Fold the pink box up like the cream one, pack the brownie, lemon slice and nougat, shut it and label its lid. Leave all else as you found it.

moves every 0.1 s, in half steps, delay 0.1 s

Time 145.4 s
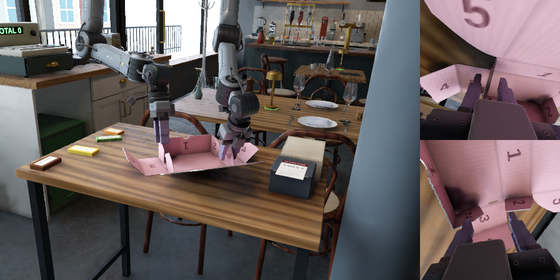C520 R469605516510596473533471410066e394538588 L523616517485591539407500464032e520526574

hold
L500502503502500499500
L500502503502500499468
hold
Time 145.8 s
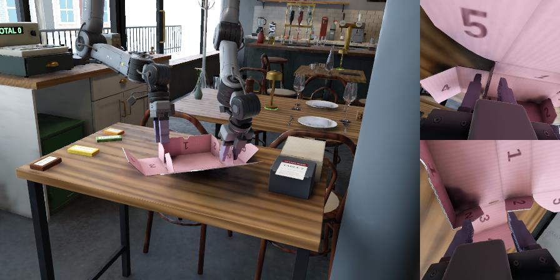C520 R469605516510596473533471410066e394538588 L523616515485591540407500464032e521524571

hold
hold
hold
hold
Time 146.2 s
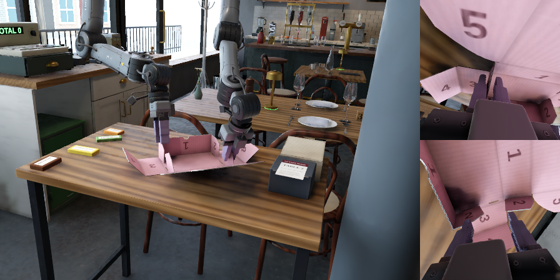C520 R469605516510596473533471410066e394538588 L523616515485591539407500464006e521524571

hold
hold
L500502503497500500500
L499502506486500496500
L498502510474500490500
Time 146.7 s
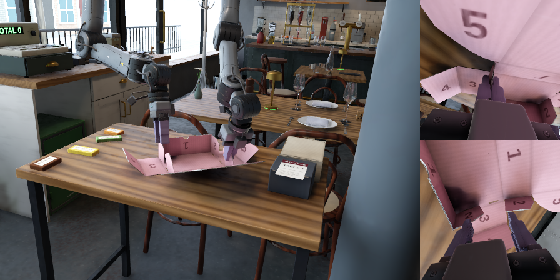C520 R469605516510596473533471410066e395538588 L523616515485591539407500464005e520524571

L496504514467500488500
L497506515467500488500
L497508515467500488500
L495508517467500488500
